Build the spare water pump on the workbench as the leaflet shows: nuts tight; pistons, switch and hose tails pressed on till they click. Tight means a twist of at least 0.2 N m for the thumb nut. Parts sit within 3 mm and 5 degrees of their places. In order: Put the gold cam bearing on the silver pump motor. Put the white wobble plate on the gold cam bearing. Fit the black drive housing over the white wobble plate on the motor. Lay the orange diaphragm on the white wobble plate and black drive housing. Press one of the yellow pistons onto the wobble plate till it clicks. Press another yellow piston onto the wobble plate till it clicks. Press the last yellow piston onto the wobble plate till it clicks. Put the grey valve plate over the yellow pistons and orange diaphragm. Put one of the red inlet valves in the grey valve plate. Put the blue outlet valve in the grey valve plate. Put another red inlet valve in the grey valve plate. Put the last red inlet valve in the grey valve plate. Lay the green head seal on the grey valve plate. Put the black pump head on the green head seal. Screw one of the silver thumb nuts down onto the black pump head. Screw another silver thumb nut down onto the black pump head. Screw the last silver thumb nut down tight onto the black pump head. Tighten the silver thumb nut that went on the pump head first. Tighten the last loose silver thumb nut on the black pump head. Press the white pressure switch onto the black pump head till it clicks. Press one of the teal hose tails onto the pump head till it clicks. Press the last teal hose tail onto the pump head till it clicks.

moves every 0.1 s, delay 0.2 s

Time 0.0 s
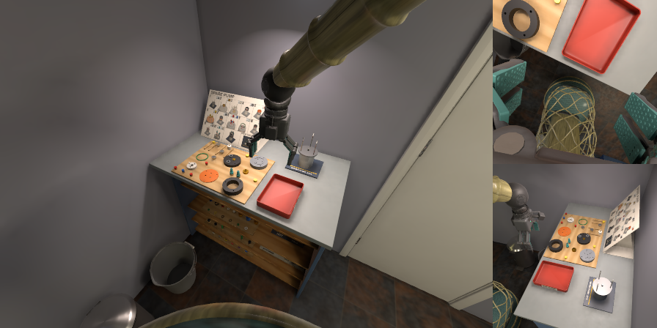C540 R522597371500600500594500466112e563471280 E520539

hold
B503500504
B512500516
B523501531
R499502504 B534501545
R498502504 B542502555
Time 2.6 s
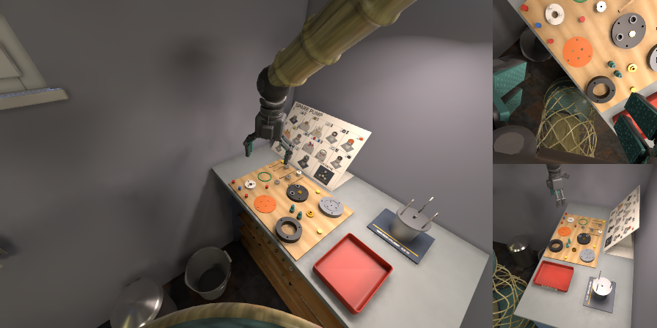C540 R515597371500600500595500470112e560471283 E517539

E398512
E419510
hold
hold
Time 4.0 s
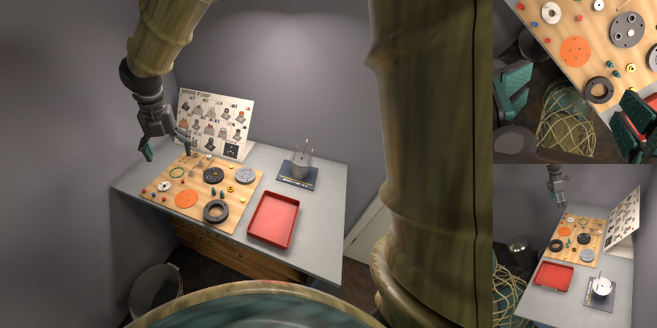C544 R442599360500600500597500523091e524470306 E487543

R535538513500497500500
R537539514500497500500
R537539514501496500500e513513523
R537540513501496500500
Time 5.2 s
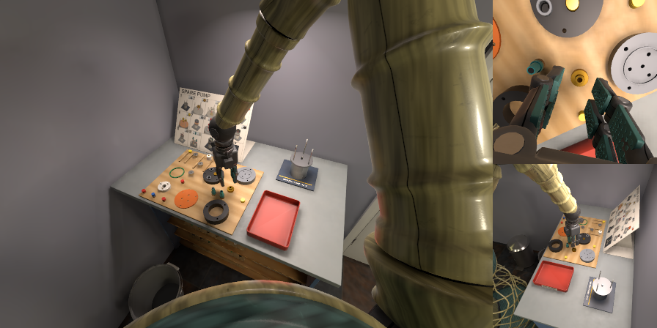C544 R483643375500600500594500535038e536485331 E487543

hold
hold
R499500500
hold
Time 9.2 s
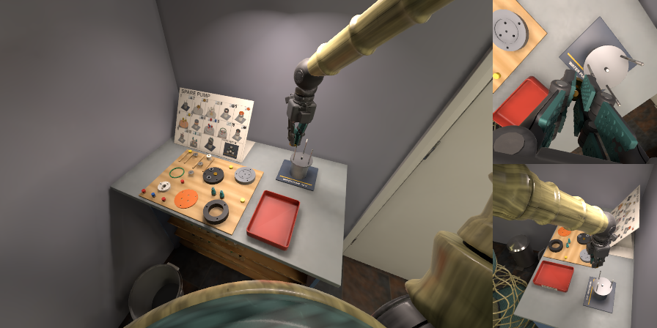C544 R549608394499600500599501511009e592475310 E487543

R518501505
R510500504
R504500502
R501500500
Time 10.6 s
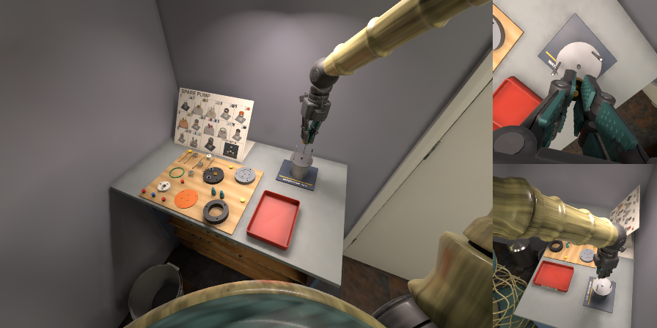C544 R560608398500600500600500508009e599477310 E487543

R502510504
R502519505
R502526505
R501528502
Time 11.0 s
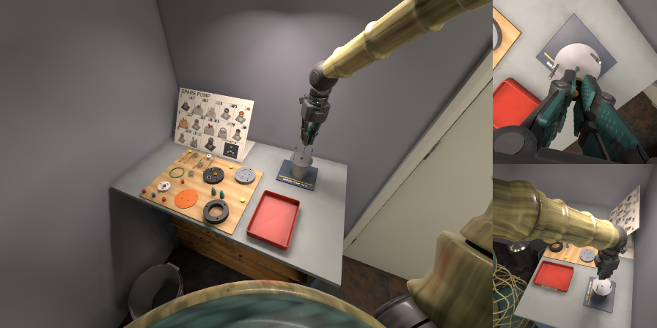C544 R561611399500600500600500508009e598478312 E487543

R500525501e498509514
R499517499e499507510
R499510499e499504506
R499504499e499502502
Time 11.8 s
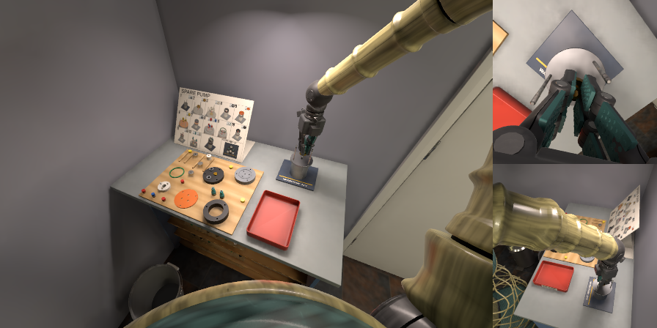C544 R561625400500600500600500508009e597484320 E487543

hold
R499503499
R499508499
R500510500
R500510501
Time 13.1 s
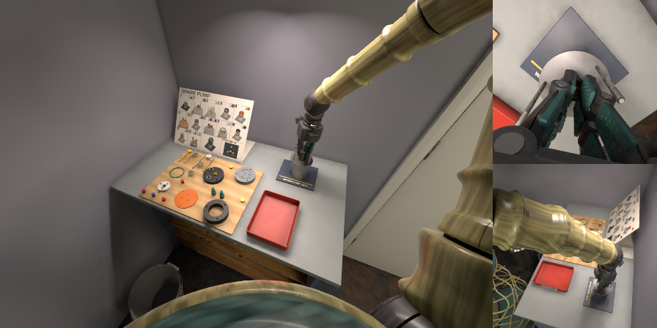C544 R561632400500600500600500508009e595487324 E487543

R499500499500500500508
hold
hold
R500499500
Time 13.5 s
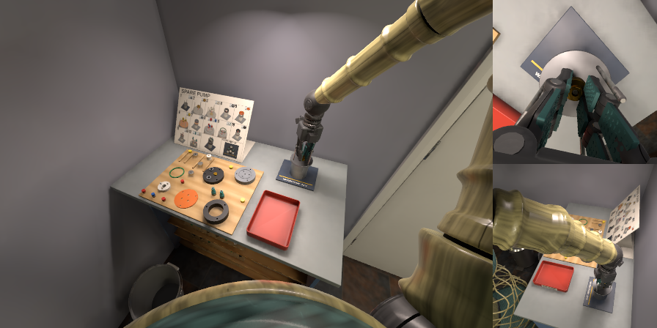C544 R561632400500600500600500508018e595487324 E487543

R500494500
R500487500
R499474499e506491486
R498463499e507487480
R491457499e502484479
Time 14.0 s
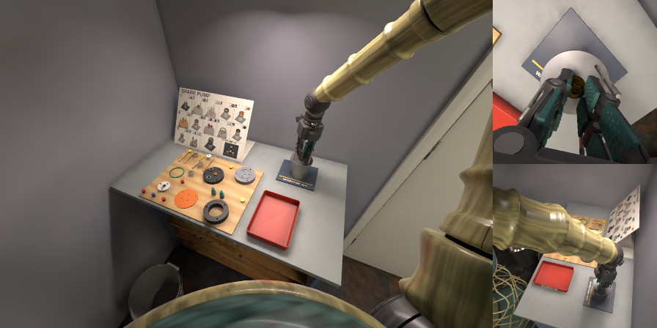C544 R561630400500600500600500508018e595486323 E487543

R481458497500500500540e494483481
R463472496500500500540e480486492
R448489494499500500540e468491504
R441500493499500499530e462494510
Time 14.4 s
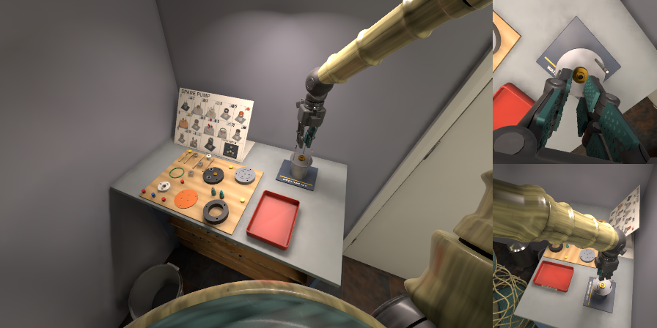C544 R557613400500600500600500508018e596479314 E487543

R441503493e462496510
R444506493
R445508493
R446512494
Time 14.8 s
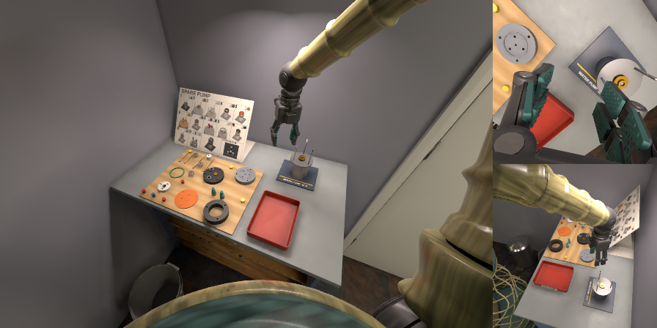C544 R534611397501600500600499508062e581476317 E487543

R447515494
R447516494e464507514
R448515494e465508513
R448515494e463509511
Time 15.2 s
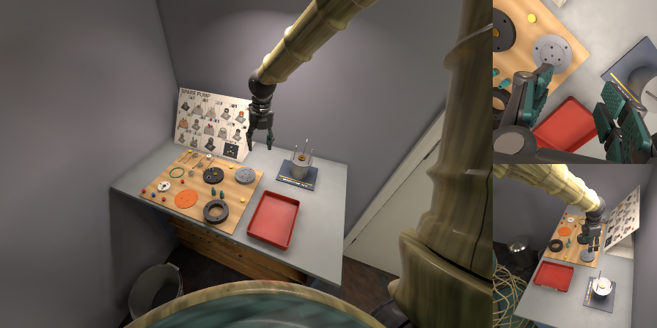C544 R511615394501600500600499508062e562476322 E487543

R447515494e461510509
R447515493e461511509
R447515494
R448515494
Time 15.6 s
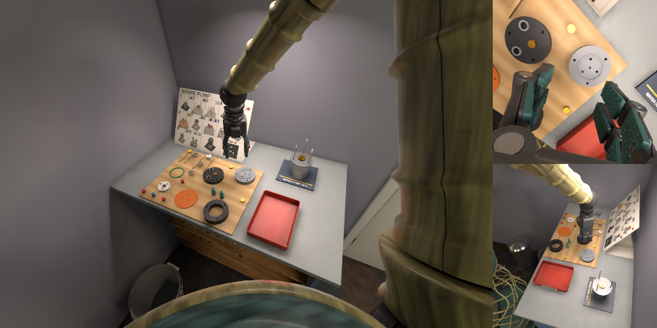C544 R488622391501600500600499508062e545480326 E487543

R448515494
R447514493
R448515493
R448515494e465518504
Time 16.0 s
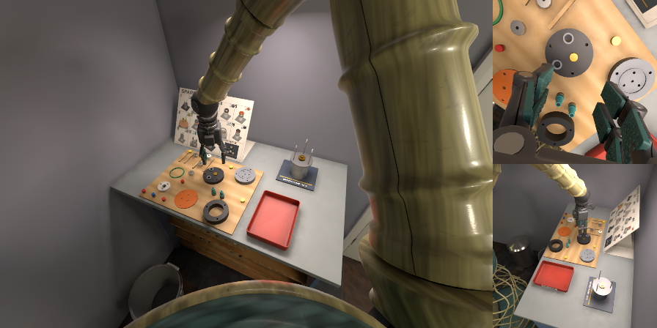C544 R466629389501600500600499508062e527486329 E487543

R449515494e466520504
R449515495e465520502
R448515494e463521500
R450514494e466521499
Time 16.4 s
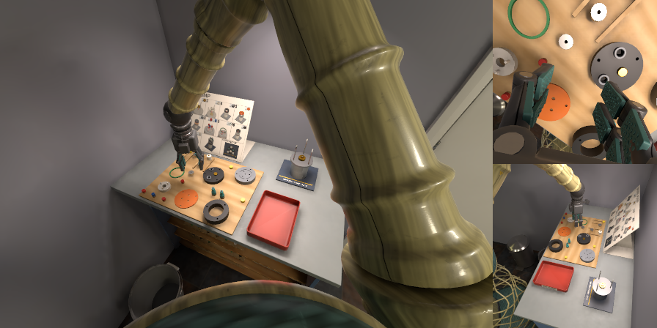C544 R443635386501600499600499508062e510494331 E487543

R455512494e475522503
R464510495e486521509
R472508497e494519512
R481506498e498514510
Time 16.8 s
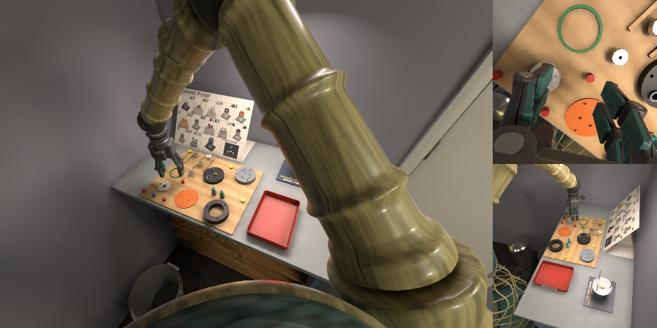C544 R422641383501600500600499508062e496504331 E487543

R488504499e500509507
Re501504504
hold
hold
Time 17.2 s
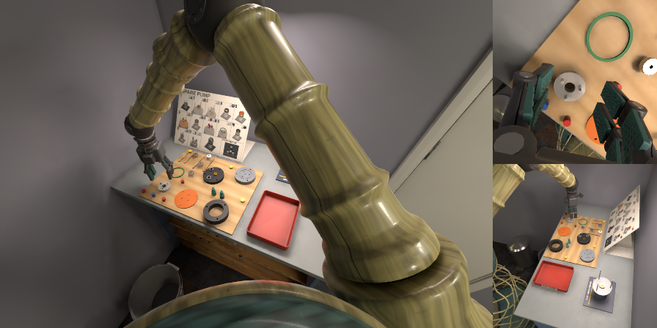C544 R413644382501600500600499508062e494510335 E487543

hold
hold
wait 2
R500504499
R500509499500501500500
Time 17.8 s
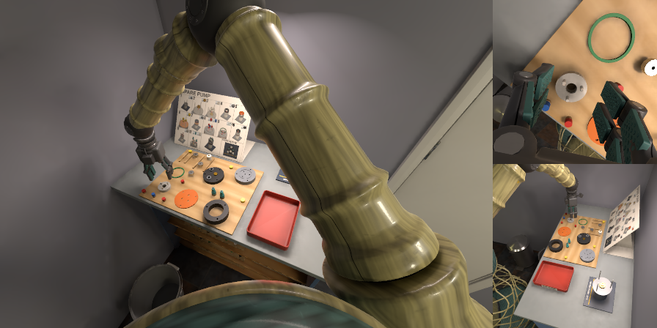C544 R413644382500600500600500508062e494511336 E487543

R499516499
R499520499
R500521499
R501519500e501514510
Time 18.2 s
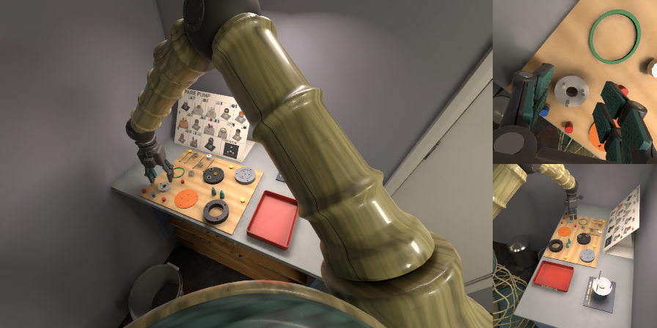C544 R412649382500600500600500507062e492513336 E487543

R500514500e505512511
R500509500e505509509
R500503500
hold
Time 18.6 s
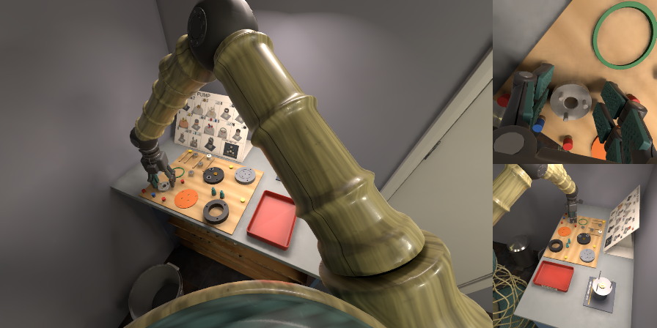C544 R412656382500600500600500507062e492518340 E487543

hold
R500500500500500500480
hold
hold
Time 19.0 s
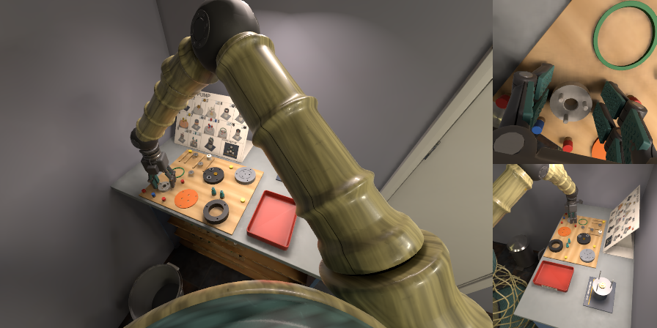C544 R412657382500600500600500507061e493519341 E487543

hold
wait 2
R500494500
R500487500
R501474500
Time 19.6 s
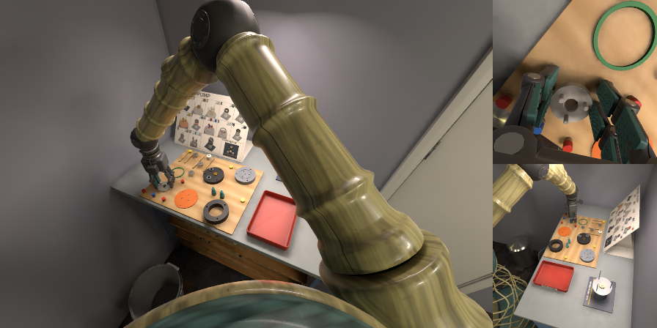C544 R412657382500600500600500507050e493519341 E487543

R505465500
R521462502500501500500e526472496
R538466505500502500500e537470498
R551474508499503500500e542471499
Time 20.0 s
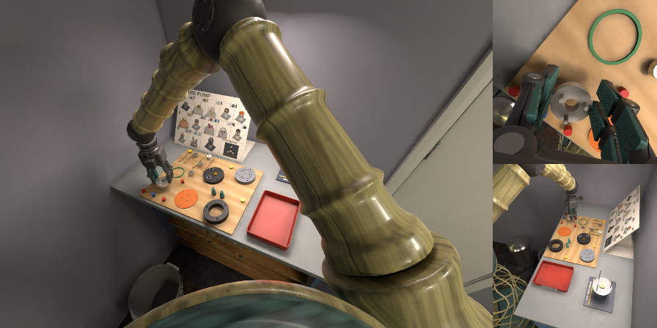C544 R413647382500600500600500507050e496513338 E487543

R556481508499504500500e543475500
R556484508499504500500e543477499
R557485508499504499500e542479497
R558484508500505499500e543480496
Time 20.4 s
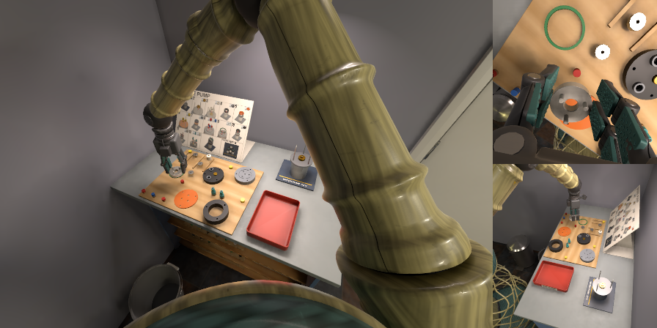C544 R433635385499600500600501503050e513500338 E487543

R558484508500505499500
R557484508500505499500
R557484509499505499500
R557485508499505499500e544487492
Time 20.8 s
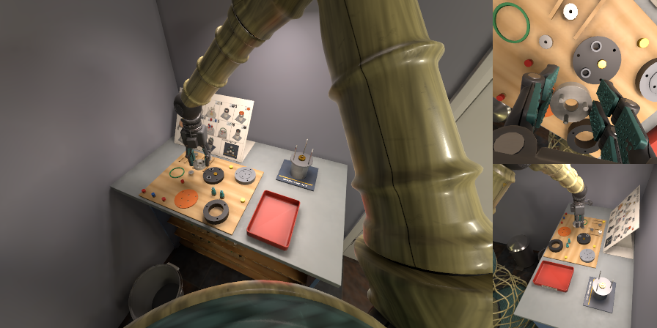C544 R457628388499600500600501496050e531491336 E487543

R557485508500505499500e544488491
R558484509500506500500
R557484508500506500500
R557485508500505499500
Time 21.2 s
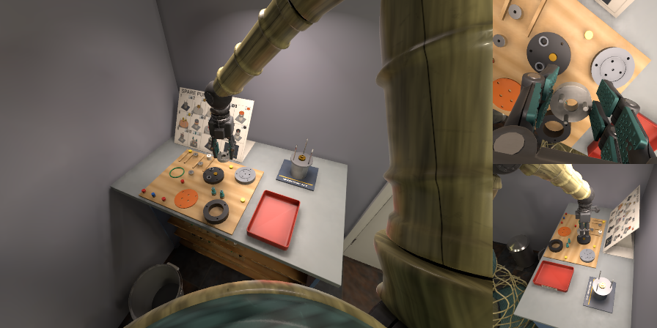C544 R482622392500600500599500489050e550484332 E487543

R556484509500505499500e540493487
R557484509499505499500e542495487
R558486508499505499500e539496485
R558488508500505499500e538498485
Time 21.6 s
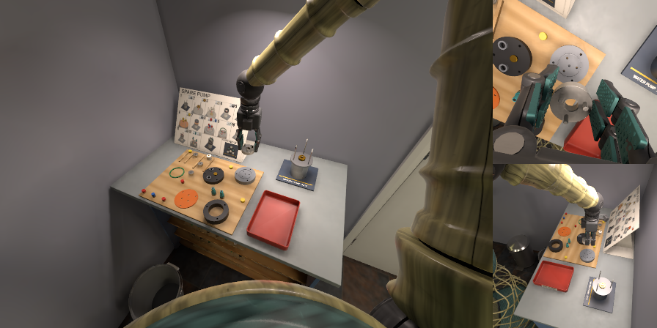C544 R506615396499600500598501481050e569480326 E487543

R557490508500505499500e537499486
R558494509500505499500e535502487
R558498509500504499500e533504489
R558502509500503499500e532507491
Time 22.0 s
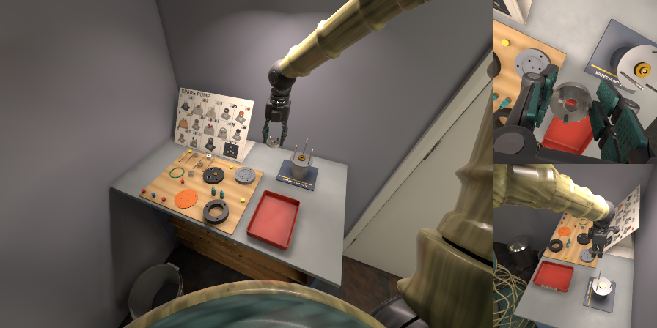C544 R531610399499600500596501474050e587480320 E487543

R554505508500503499500e529508493
R541516506e520510501
R525527504500501499500e509511509
R511532502e500511514
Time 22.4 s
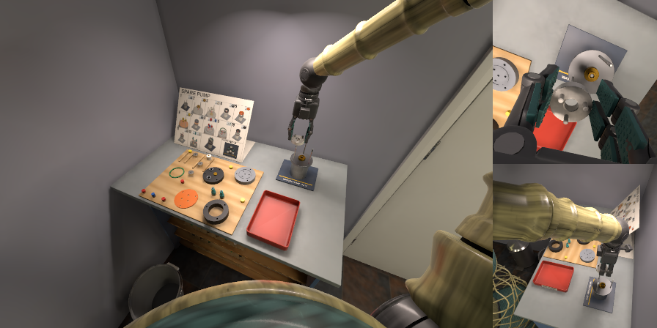C544 R556610403499600500595501468050e601483315 E487543

R502528501e496509513
R500519500e496506510
R500511499e498503506
R499505499e500501503
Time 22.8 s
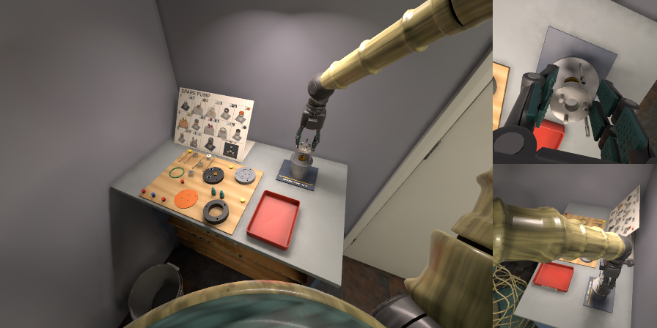C544 R563622404500600499595500468050e603487320 E487543

hold
hold
hold
hold
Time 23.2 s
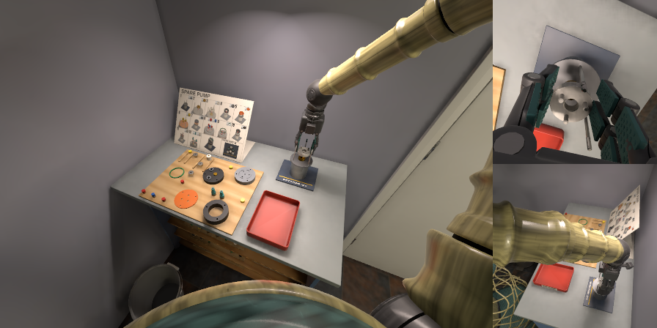C544 R563626404500600500595500468050e603489322 E487543

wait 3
R499504499
R499509499501500500500
R499511500
R499510500
R499508500
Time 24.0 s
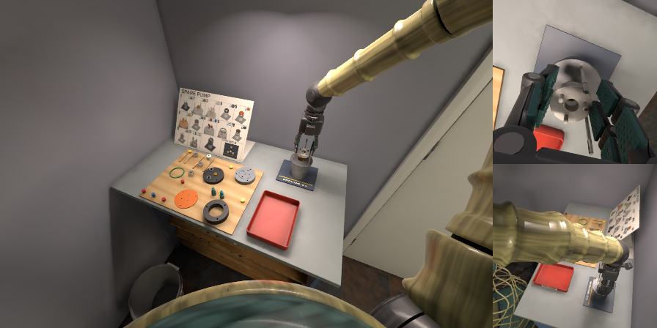C544 R563627404500600500595500468050e602489323 E487543

R499507500
hold
hold
hold
